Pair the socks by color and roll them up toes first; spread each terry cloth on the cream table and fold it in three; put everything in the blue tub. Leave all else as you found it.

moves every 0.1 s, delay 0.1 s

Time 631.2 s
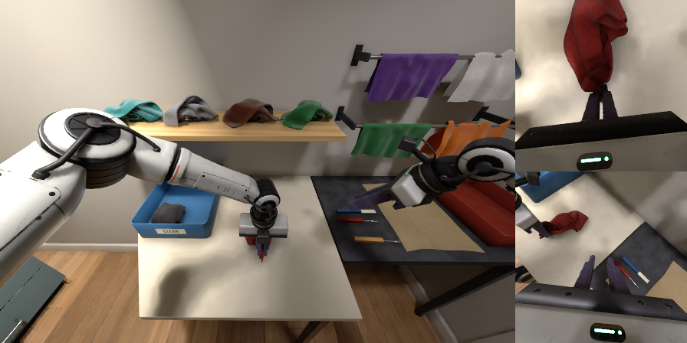C538 R571596336467585541579501562030e635538245 L504637321500600502600500496007e445528300 E500538

L500478511506500500500
L500478512507500500500
L500478513507500500500
L500479514507500500500
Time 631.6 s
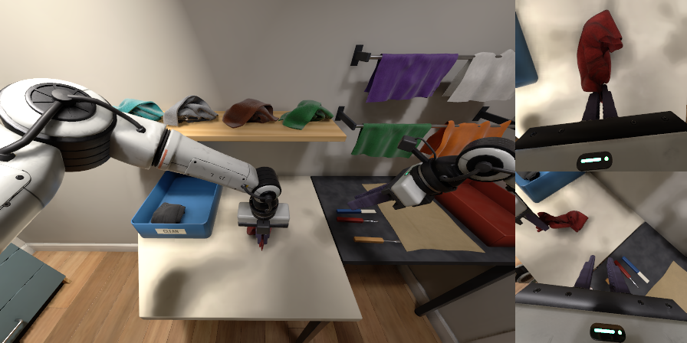C538 R571596336467585541579501562030e635538245 L504627326500599512600500496007e443520299 E500538

L499484512505500500500
L499489509504500500500
L499494505
hold
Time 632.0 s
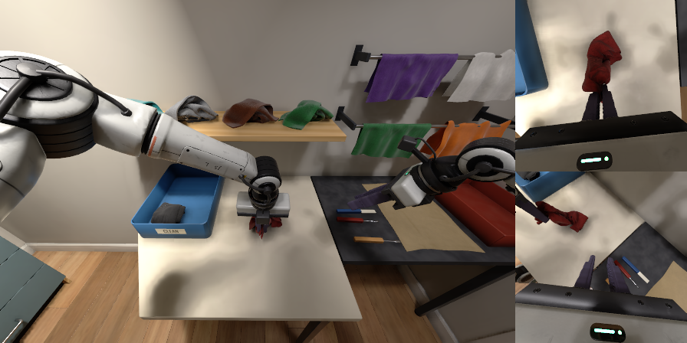C538 R571596336467585541579501562030e635538245 L504620331500598520600500496007e443514297 E500538

hold
hold
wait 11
L500491502502500500500
L500481504504501499500
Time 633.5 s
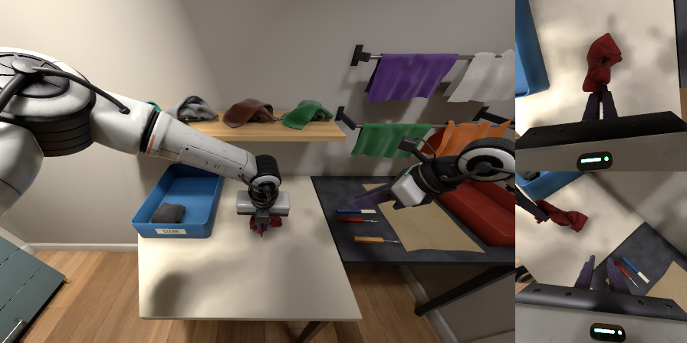C538 R571596336467585541579501562030e635538245 L504619332500598521600501496007e443514297 E500538

L499471506507501499500
L498464507508501500500
L497460507508501500500e494471486
L496460507509501499500
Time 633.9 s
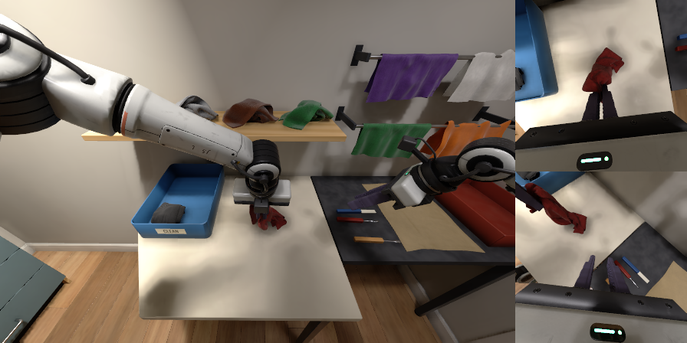C538 R571596336467585541579501562030e635538245 L503605334502595531600500494007e440506294 E500538

L496461506509501499500
L496461505509501500500
L495460504508501500500
L495460503508501499500
